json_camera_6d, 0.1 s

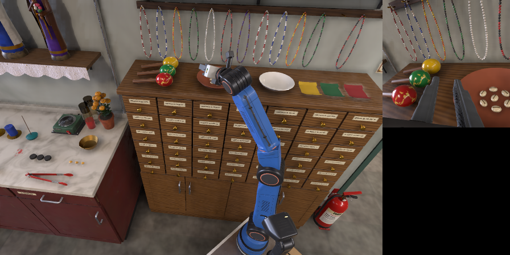R 64 -279 1064, -37 -40 84, 89 12 45, 27. Camera 2055, 0 -72 -69
{"arm": {"position": [0.064, -0.279, 1.064], "rotation": [0.276, -0.911, -0.308, 0.886, 0.117, 0.448], "gripper": 0.027}}

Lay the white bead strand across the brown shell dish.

{"arm": {"position": [0.083, -0.324, 1.092], "rotation": [0.200, -0.872, -0.446, 0.927, 0.022, 0.374], "gripper": 0.027}}
